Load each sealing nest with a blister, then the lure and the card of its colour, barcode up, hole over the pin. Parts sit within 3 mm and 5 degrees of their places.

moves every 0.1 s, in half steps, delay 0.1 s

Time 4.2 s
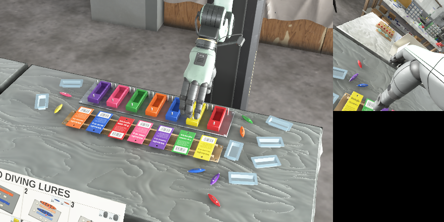C538 R531708534500600500463500407115t519487648i527625649m505626650r484626645e555694636

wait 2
Ri501500500m501500500r500488501
Ri502500500m502500500r500451492
Ri503500500m502500500r502431465
Rm502500500r503443438
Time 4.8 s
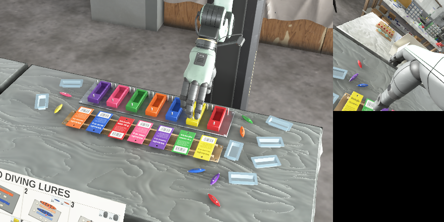C538 R531708534500600500463500407115t519487648i529625649m507626650r483573633e555694636

Rr504475447
hold
hold
R502502499i500499500
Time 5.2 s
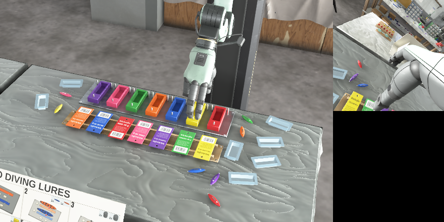C538 R531708534500600500463500407115t519487647i530625649m508626650r487548581e555694636

R510514501500498500500t500504501i500494501m500496500
R523528502500494500500t500507501i500491501m500493500
R544546502500490500500t500509501i500489500m500490500
R563558501498484501500t500510500i500490500m500490500
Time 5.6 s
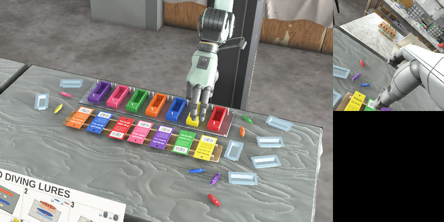C538 R536714534500600500467500406103t520494649i530614650m508618650r487548580e557696639

R580566502498480501500t500510500i500490500m500490500
R593566503497478499500t500510500i500490500m500490500
R598564502497476499500t500510500i500490500m500489500
R598564502499476498500t500511500i500496500m500489500
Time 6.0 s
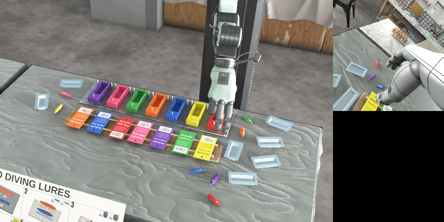C538 R556729535499600499483499401076t520507649i530601650m508605650r487548580e563700647

R597564501499476498500t500509500i500496500m500495500
R597566501497476499500t500503500i500496500m500495500
R598566502497478499500t500498500i501500500m500499500
R595568502499478498500t500504500i500498500m500496500r500501498
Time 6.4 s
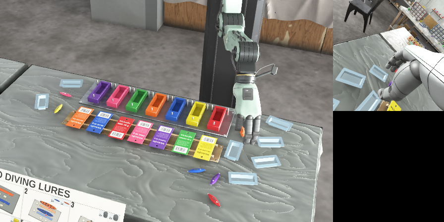C538 R577743535499600498501498400064t520514649i530597650m508597650r487548580e569702651

R585580501499478498500t500501500m500499500r500501499
R570588501497482499500t500501500i500499500m500499500
R550574503497488499500t500501500i500499500
R530548502499494498500t500501500
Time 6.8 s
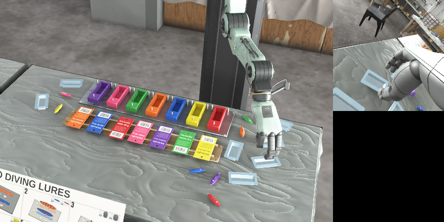C538 R592759535499600498514498401061t520516649i531596650m508596650r487549579e572702651

R513524501
R502506499499498498500
hold
hold
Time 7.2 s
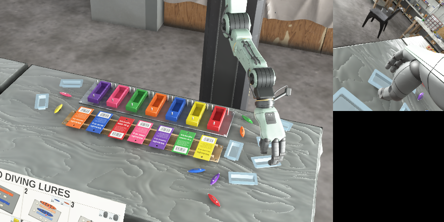C538 R595764535500600497516497401060t520516649i530595650m508596650r487549579e572702651

R500500500
hold
R498508501500502500500
R494522502500504500500
R492532503
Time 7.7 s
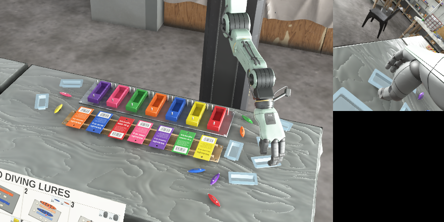C538 R594765535500600497515497401060t520516649i530595650m508596650r487549579e572702651

R497530502
R500524500
R500518500
R500512500
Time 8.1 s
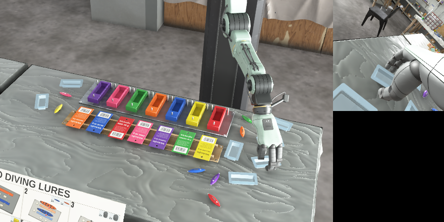C538 R594771536500600497515497401060t520516649i530595650m508596650r487549579e572702651

R500506500
hold
hold
R499496503t500503500i500496500m500496500
Rt500505500i500495500m500495500
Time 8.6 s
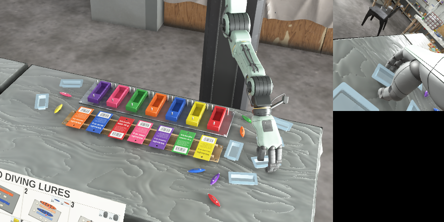C538 R594773536500600497515497401060t520516649i530595650m508596650r487549579e572702651

Ri500495500m500495500
R500498500t500504500i500494500m500495500
Rt500504500m500495500
Rt500502500i500499500m500499500
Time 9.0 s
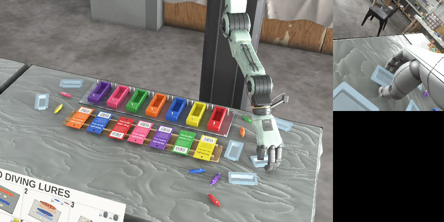C538 R594772536500600497515497401050t520520649i530589650m508590650r487549579e572702651

Rr500500498
Rr500500497
R500498500t500505499i500498499m500498499
R500486500
R498470504
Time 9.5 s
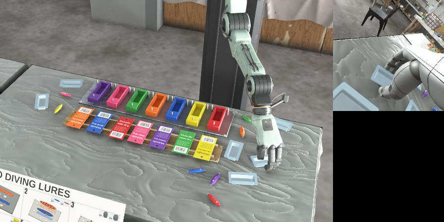C538 R594771536500600497515497401049t520521649i531589650m508589650r487549577e572702651

R490452514500494500500
R476442528500486500500
R457452550500476500500
R440470573502466499500
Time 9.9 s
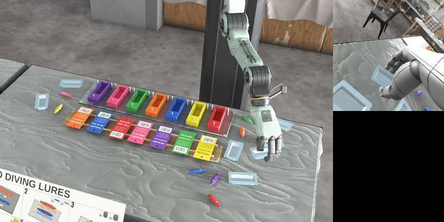C538 R590761540501600496522496402049t520521649i531589650m508589650r487549576e569705658

R429486585502460499500
R421496591500456500500
R419502595503454501500
R418502597503454501500
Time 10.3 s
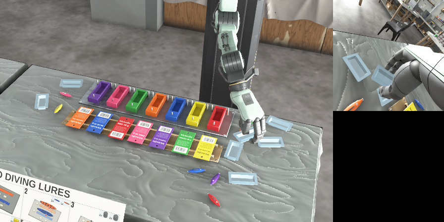C538 R574758559502600496550496414049t520521649i531589650m508589650r487549576e564708671

R418502600503454501500
R418502600503452501500
R417502599503452501500
R415502597503454501500
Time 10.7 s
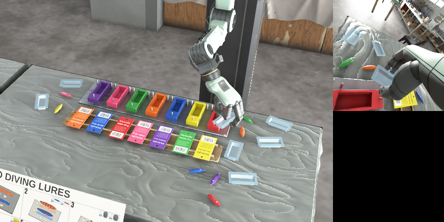C538 R556758581503600497577496436049t520521649i531589650m508589650r487549576e561709677

R423502590503456501500
R433502580503462501500
R450510559504472502500
R468522538504482502500
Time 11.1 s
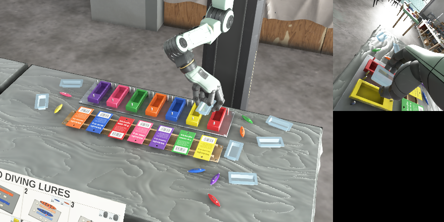C538 R541758600504600497592496462049t520521649i531589650m508589650r487549576e558709677

R483528518504490502500
R494526506503496501500
R500516500
hold
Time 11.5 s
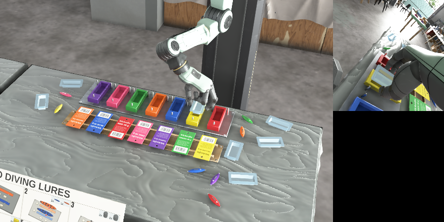C538 R538764603503600499595496468049t520521649i531589650m508589650r487549576e558708677

hold
R494500502
R488500503500502500500
R485500503
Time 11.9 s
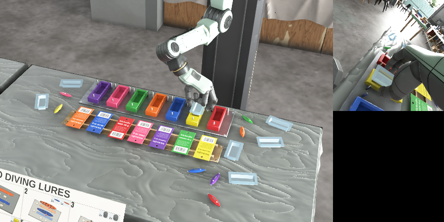C538 R537764603503600499595497468049t520521649i531589650m508589650r487549576e557708677

R488500503500502500500t501503500r500500499
R492500503
hold
hold
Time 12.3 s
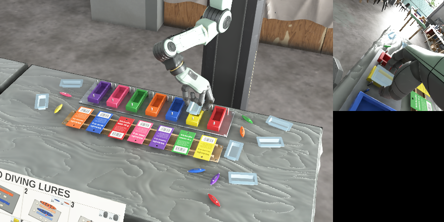C538 R535764604503600499594497467049t520521649i531589650m508589650r487549576e557708676

hold
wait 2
R500504500
R501508502
R501514502
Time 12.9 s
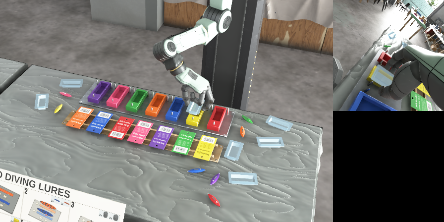C538 R535765604503600499594497467049t520521649i531589650m508589650r487549576e557708676

R500518500
R500516500501500502500
R499510498t499501500
R497510499i500499500
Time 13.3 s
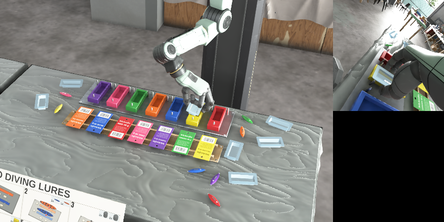C538 R535767604503600499594497467045t521523649i531587649m508588649r487549576e557708676

R497510499
hold
hold
hold
Rt500497500i500503501m500503502r500500502
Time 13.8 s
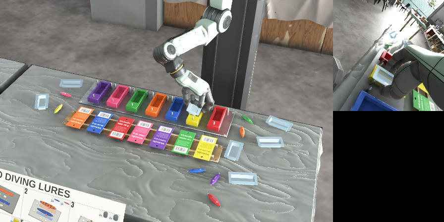C538 R535767604503600498594496467045t520524649i531587649m508588648r487549576e557708676

Rt500494500i500507501m500507502r500500504
Rt500493500i500508500m500508501
Ri500506500m500506501
Rm500503500
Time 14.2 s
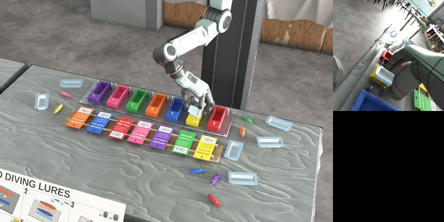C538 R535768604503600499594497467058t520518649i531595650m508595650r487549579e557708676

Ri500501500m500501500
Ri500499500m500499500
Rm500499500
R502500499501500502500
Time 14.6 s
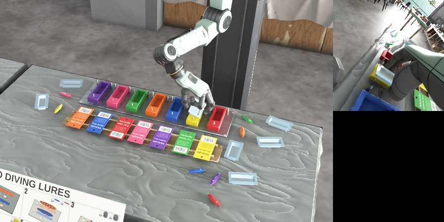C538 R535768604502600499594498466060t520516649i531596650m508596650r487549579e557708676

R505498497505500511500
R508496494507500522500
R512496492509498528500
R512496492511498531500
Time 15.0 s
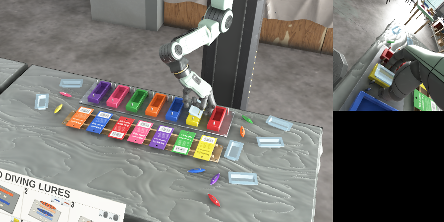C538 R536767603488599504594513467060t520516649i531595650m508596650r487549579e559709677

R511496491511498531500
R509496492508500526500
R508500494505500518500
R505502497505500511500m500504501
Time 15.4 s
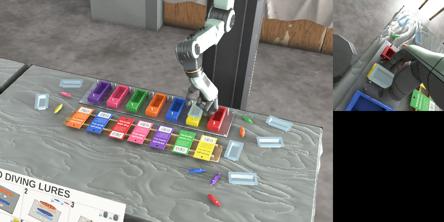C538 R537766602469595510589532469058t520516649i531595650m508591649r487549579e562709678

R503504498m500506501
R502506499501500502500m500507501
Rm499509501
hold
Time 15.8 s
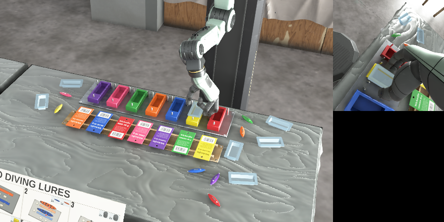C538 R537766602468594511589534469058t520516649i531595650m509591649r487549579e562709678

Rt500503500i500497500m499500501
Rt500505500i500495500m500497501
Rt500505500i500495500m500496500
Rt500505500i500495500m500502500
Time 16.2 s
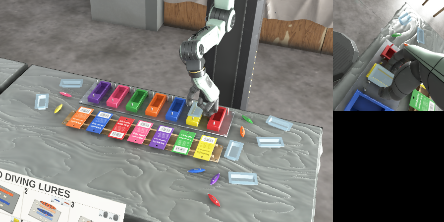C538 R537766602468594511589534469051t520520649i531592650m508588650r487549579e562709678

Rt500504500i500495500
Rt500504500
Rt500501500i500499500m500499500r500500499
Rr500500498
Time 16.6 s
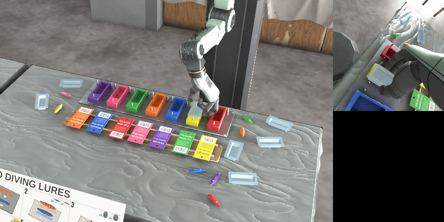C538 R537766602467594511589534469044t520525649i531588650m508588649r487549579e562709678

Rr500500497
R500500500500500500500
R498494501498500494500r500500498
R497490502497500488500
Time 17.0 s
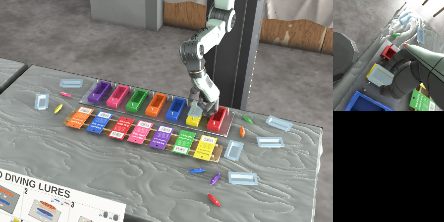C538 R537766602468594511589534469044t520524649i531588650m508587650r487549576e562709678

R494488502493500483500t500502500i500498500m500497500
R492488503492500477500m500498500
R492492503490500471500t499501500i500500499m500501500r500500503
R492494503489500469500t499501500i500500499m500501500r500500504
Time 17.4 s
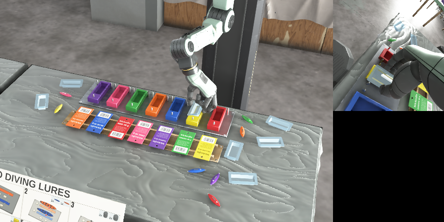C538 R536764602486599505594514468041t520526649i531586650m508586650r487549576e559709677

R492494503491500472500i500501500
R492496503493500478500i500500501
R497500502497500488500
hold
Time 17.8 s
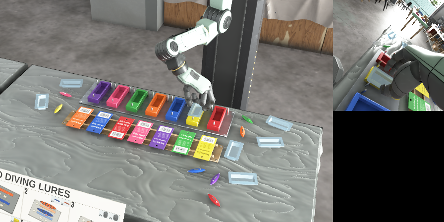C538 R536763602502600499595497467041t519526649i531587650m508586650r487549579e557708676

hold
R505488497500502500500t500499500
R512476492500506500500t500496500i500504500m500504500
R529476483500518500500t500493500i500507500m500507500
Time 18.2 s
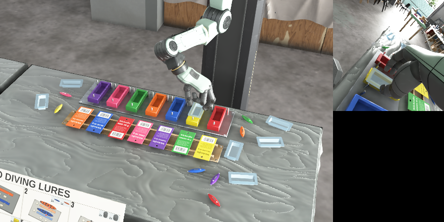C538 R536761602503600499594497466042t519526649i531586650m508587650r487549579e556708676

R553484472500532500500t500492500i500508500m500508500
R580494461500546500500
R597498455500556500500
R596500460497556499500m500501500
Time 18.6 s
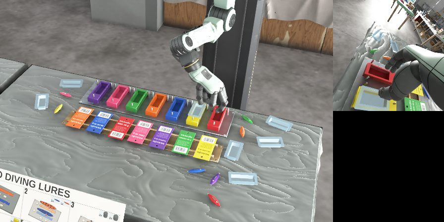C538 R553758593502600500578498437059t519517649i531595650m508595650r487549579e565709684

R586500467497552499500
R579500471497548499500
R574500477497544499500
R567502485497540499500
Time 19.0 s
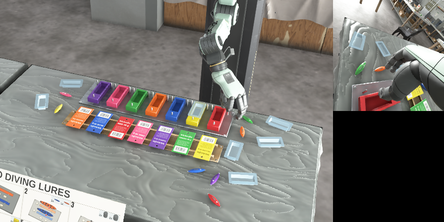C538 R570758587501600499550498413059t519517649i531595650m508596650r487549579e568709695

R560500486497538499500
R559500487497538499500
R557500491497536499500
R557500496499534498500
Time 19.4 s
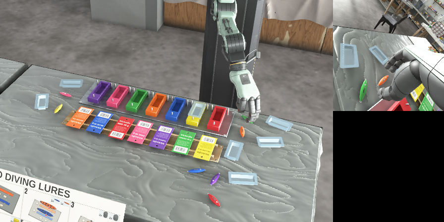C538 R582758584500600498527498404059t519517649i531595650m508596650r487549579e567709699

R555500497499534498500
R554500495499536498500
R555500500500536500500
R555500504500536500500
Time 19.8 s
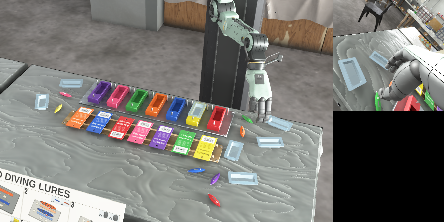C538 R596758584499600497496497400059t519517649i531595650m508596650r487549579e564709697

R555500504499538498500
R557506506499540498500
R560516511500542500500
R562526514502544499500
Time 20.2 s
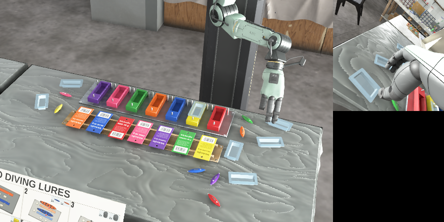C538 R608760586499600497466496406059t519517649i531595650m508596650r487549579e567710689

R550528510502536499500
R532526508500524500500
R513516506
hold
